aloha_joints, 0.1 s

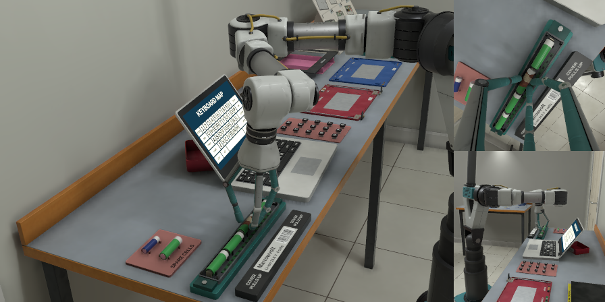R joints 96 41 -95 122 82 -91 -45, 541 -125 39, 8 -10 -99, -59 80 -12, 17, tips 0 -27 200, 8 4 199, -8 4 199. Torso joints 266. Base. Camera 1004 758 697, -38 -81 -44, -89 45 -5
[1.679, 0.714, -1.652, 2.133, 1.432, -1.588, -0.786, 0.10, 0.000, -0.027, 0.200, 0.008, 0.004, 0.199, -0.008, 0.004, 0.199, 0.266, 0.000, 0.000, 0.000]

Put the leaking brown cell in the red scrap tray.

[1.669, 0.725, -1.658, 2.120, 1.416, -1.578, -0.807, 0.10, 0.000, -0.027, 0.200, 0.008, 0.004, 0.199, -0.008, 0.004, 0.199, 0.266, 0.000, 0.000, 0.000]
